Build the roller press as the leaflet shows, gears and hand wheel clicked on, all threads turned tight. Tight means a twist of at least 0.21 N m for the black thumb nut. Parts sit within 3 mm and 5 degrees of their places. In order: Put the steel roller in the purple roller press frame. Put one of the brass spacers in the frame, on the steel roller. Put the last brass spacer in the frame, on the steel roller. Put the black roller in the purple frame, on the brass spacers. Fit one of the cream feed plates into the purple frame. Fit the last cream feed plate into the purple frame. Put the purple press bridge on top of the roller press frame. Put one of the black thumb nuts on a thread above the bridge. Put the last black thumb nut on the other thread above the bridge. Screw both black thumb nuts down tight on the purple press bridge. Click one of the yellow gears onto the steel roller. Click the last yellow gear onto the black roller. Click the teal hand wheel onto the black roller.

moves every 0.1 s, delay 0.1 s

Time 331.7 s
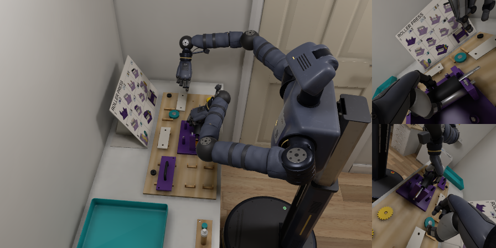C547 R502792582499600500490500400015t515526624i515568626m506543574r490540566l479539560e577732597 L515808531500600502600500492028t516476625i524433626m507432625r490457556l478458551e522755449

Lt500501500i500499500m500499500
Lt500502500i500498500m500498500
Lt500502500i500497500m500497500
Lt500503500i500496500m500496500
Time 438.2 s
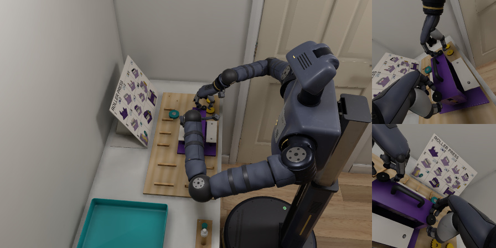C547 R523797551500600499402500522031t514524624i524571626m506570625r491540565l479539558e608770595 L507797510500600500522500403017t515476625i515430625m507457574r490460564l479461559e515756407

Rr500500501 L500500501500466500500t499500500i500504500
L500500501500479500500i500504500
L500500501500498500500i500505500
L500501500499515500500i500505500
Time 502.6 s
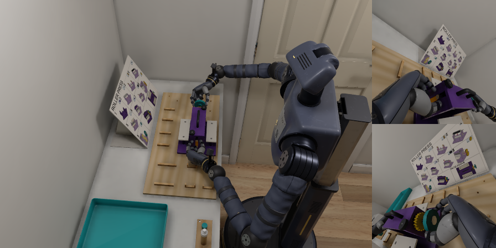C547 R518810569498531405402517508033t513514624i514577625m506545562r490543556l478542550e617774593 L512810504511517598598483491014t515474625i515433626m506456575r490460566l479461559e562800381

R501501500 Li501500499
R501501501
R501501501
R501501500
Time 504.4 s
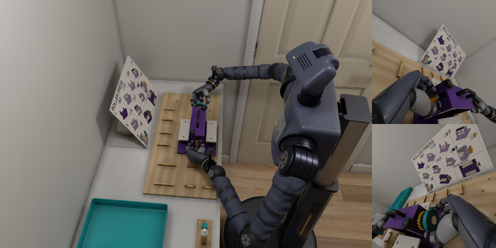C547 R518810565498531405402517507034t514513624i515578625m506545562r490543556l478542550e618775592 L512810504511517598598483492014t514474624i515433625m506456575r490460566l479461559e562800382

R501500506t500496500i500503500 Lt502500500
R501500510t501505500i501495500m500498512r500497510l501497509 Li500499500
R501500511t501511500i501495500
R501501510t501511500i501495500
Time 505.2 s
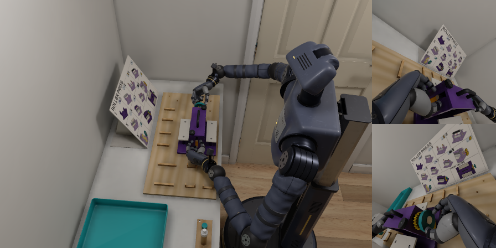C547 R518810569498531405402517507016t516525624i516567624m506543573r490540564l479540558e617775593 L512810504511517598598483492014t515473624i515433625m506456575r490460566l479461559e562800382

Ri498511502r500500502l500500502
R500500499r500500502l500500502
R500500497t500495501r500500501 L501499506
R499500495 L502499509
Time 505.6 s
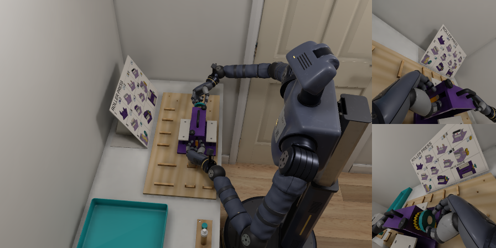C547 R518810569498531405402517507020t515522624i515572625m506543575r490540566l479539559e617774593 L512810504511517598598483492014t515474624i515433625m506456575r490460566l479461559e562800382

R499500493 L502499511i499499500
R500501491i500501501 L503499513
R500502489i501501501 L503500516e497504511
R499502487t502499500 L504500518t503500501e497505513
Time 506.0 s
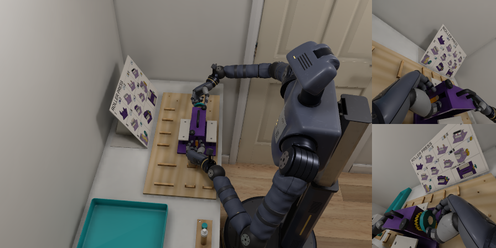C547 R518810568497532405402517509021t513522624i514572625m506543575r490540566l479539560e618774593 L512810504511517598598483492014t514474624i515434625m506456575r490460566l479461559e562800382

Lt503499501i500497501e501507515
Rt503499500i501502501
Rt504500500i502502501 Lt503498501
Rt504500501 Li500496501
hold
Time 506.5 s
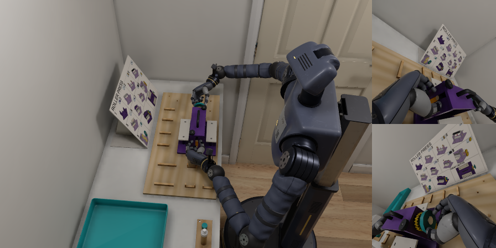C547 R518810568496533406402517510021t513521624i514571625m506543575r490540566l479539560e618774593 L512810504512517598598483491014t514475624i515434625m506456575r490460566l479461559e560799382

R500502491t505500501i502503502 L504500515t504498501
R501502494 L504500511i500496501
R501502497t505499500 L503500508
R500502500t504496500i502506501 L502500505i499496501
R500501501t502486500i502516500 L501500503t503499500
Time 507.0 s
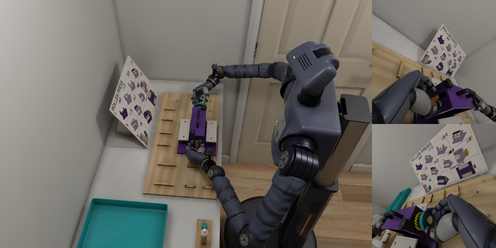C547 R518810569497532405402517509021t517522625i516572626m506543575r490540566l479539560e618774593 L512810504512517598598483491013t515473625i515433625m506456575r490460566l479461559e561799381

R500501502t498485500i501521499 L501500501
R500500503t497490500i499510499 Li500499500
R500500502t497496500i498501499 L500499501t502501500
Ri498497500 Li500501500
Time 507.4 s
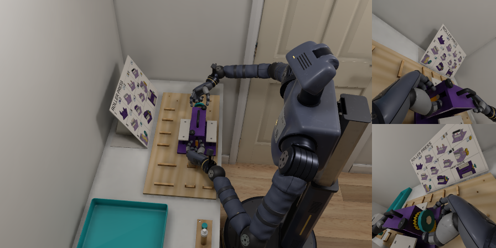C547 R518810569498531405402517507045t517507625i517590626m506543575r490540566l479539560e617775593 L512810504512517598598483491014t517472625i515430626m506456575r490460566l479461559e562799381

Ri499498500 Lt501501499i500502499
Lt500501499i500503499
R500500498
R499500494
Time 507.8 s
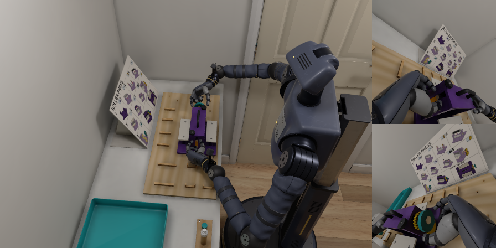C547 R518810569498531405402517507044t515506625i515587626m506543575r490540566l479539560e617775593 L512810504511517598598483491013t517473624i515432625m506456575r490460566l479461559e562799381

R499500490t500502500i500497500 Lt499501500
R500500488t500503500i500496500
R500499489i500496500
R500499494t500503500i500496500
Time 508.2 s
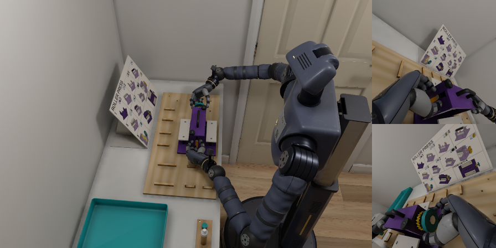C547 R518810566498531405402518507041t515508625i515585626m506543575r490540566l479539560e618775592 L512810504511517598598483491014t516474624i515433625m506456575r490460566l479461559e562799382

Ri500496500
Rt500503500i500496500
Rt500503500i500495500
R500500501t500503500i500495500 Lt499500500
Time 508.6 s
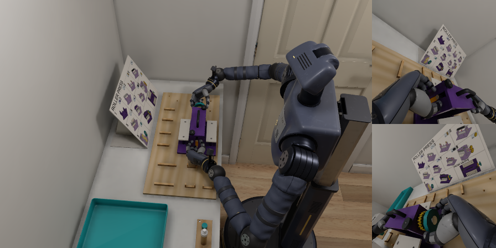C547 R518810564498531405402517507035t515511625i515580626m506543575r490540566l479539560e618775592 L512810504511517598598483492014t516474624i515433625m506456575r490460566l479461559e562799382

R500500503t500503500i500500499 L501500500
R500500504i500496499
R501500504t500511498i501488498m500500497r500500498l500500498
Rt501519497i502479497r500500497
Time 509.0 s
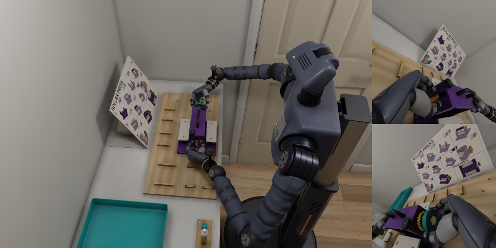C547 R517810565498531405402517507034t515512625i515578625m506543574r490540566l479539559e618775592 L512810504511517598598483492014t515474624i515433625m506456575r490460566l479461559e562800382

Rt501521496i503478496m500500497r500500497l501500497
Rt501522496i503477495m500500497r500500497
Rm500500497r500500497l501501497
Rt500517498i501483497r500500498l500500498 L500500499
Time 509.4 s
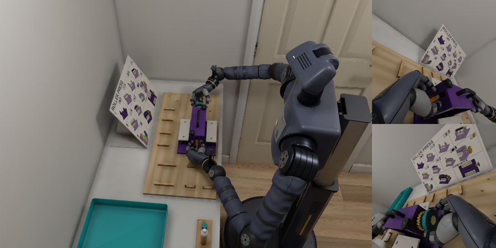C547 R518810565498531405402518508031t516514624i516577625m506543571r490540562l479539557e618775592 L512810504511517598598483492014t515474624i515433625m506456575r490460566l479461559e562800382

R500500499t500506500i500494500m500500501r500500501l500500501 L499500490499501500500
R500500498t500499500i500501500m500500502 L498499481497502500500t500505500i500494500
Rt500498500i500502500 L497496479490507502500t500514500i500486500
R501500500t500497500i500503500 L496493482481513504500t500521500i500479500e446448474
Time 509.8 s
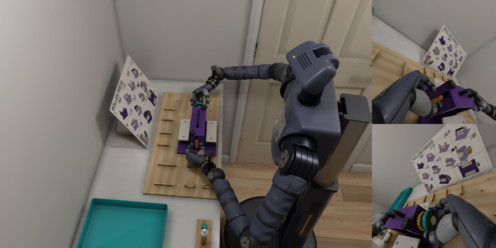C547 R518810565498531405402517508033t516513625i515578626m506543570r490540562l479539556e618775592 L512810500513519597598483491016t515475624i515432625m506456575r490460566l479461559e560797377

R501500508t500496500i500503500 L494491484475517507500e441439482
R501500518501500500500t500497500i501504500m500500501r500500501l500500501 L496488487472519509500t500509500e448441492
R502497522508499500500t500490500i500511500m500500502r500500502l500500502 L498486491472519511500e455444502
R503494521516498500500t500490500i500512500m500500503 L499485493473520513500e460447509
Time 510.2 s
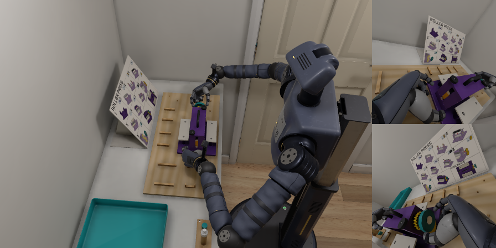C547 R518810570499533406402517508040t515509625i516583625m506543571r490540563l479539557e617775593 L511807492531556576595487471046t515495624i515411625m506456575r490460566l479461559e538774369

R502490517524498500500r500500502l500500502e507468517 L499485494474520515500
R501486511530498500500e508459520 L500485495475520516500
R501483507533497500500 L501484495477520518500
R501482504534497501500r500500501 L502484495479519520500
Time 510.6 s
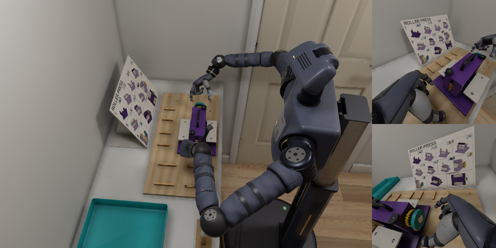C547 R519807577501562421402514510054t515499625i515594625m506543574r490540565l479539559e619762599 L510802488533584543587491451047t515496624i515411625m506456575r490460566l479461559e523753375

R501481501533497501500 L502484495481519522500
R501481499533497501500 L502483494482519522500
R501481499533497502500 L501483492487514517500
R501481499531497502500 L501484492492509512500
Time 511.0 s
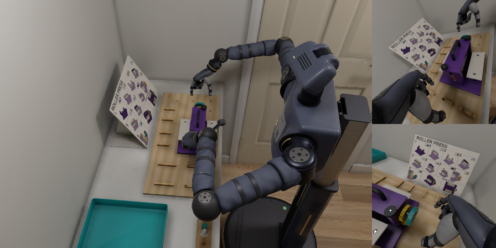C547 R519801579503592461401507511055t515499625i515594625m506543574r490540566l479539559e621746604 L510796484510599508571498429047t515496624i515411625m506456575r490460566l479461559e517741382

R500481500524498502500 L501490495496505506500
R500481502516499502500 L500496498
R500489502509500501500 L500500500
R500497501503500500500
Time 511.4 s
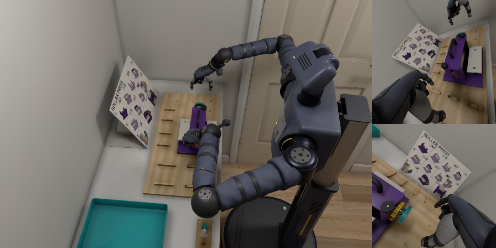C547 R519792581499600499400499509055t515499625i515594625m506543574r490540566l479539559e621743605 L510791481500600500564500423047t515496624i515411625m506456575r490460566l479461559e516736382

R500500500
hold
hold
hold
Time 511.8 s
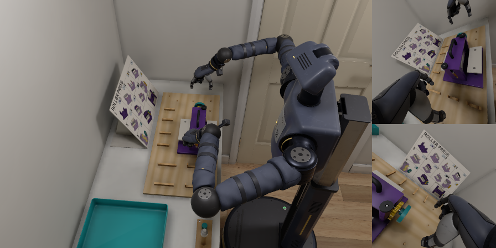C547 R519792581500600500400500509055t515499625i515594625m506543574r490540566l479539559e620743605 L510791482500600500564500423047t515496624i515411625m506456575r490460566l479461559e516736382

hold
hold
hold
hold
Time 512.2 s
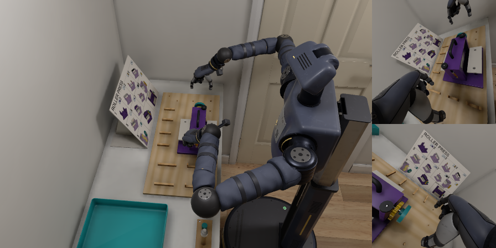C547 R519792581500600500400500509055t515499625i515594625m506543574r490540566l479539559e620743605 L510791482500600500564500423047t515496624i515411625m506456575r490460566l479461559e516736382

hold
hold
hold
hold
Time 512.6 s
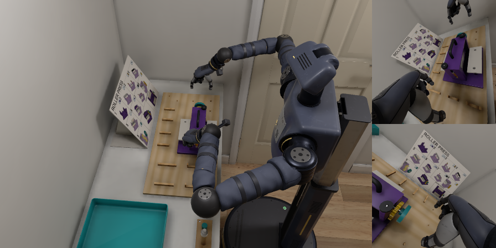C547 R519792581500600500400500509055t515499625i515594625m506543574r490540566l479539559e620743605 L510791482500600500564500423047t515496624i515411625m506456575r490460566l479461559e516736382

done
